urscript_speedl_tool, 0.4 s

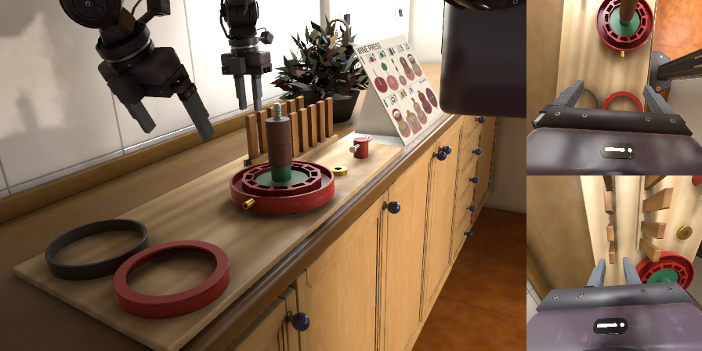R -46 195 1018, 1 100 1, 84 -1 -54, 32. L -142 144 623, 25 89 38, 83 0 -55, 110. Base. Camera 360, -3 35 94, 100 7 0

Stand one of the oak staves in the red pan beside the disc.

speedl(in_tool([0.005, -0.008, 0.004, 0.00, -0.03, 0.06]), a=5) # right
rq_move(181) # right
speedl(in_tool([0.000, 0.000, 0.000, 0.00, 0.00, 0.00]), a=5) # left
rq_move(0) # left
set_base([0.000, 0.000, 0.000])
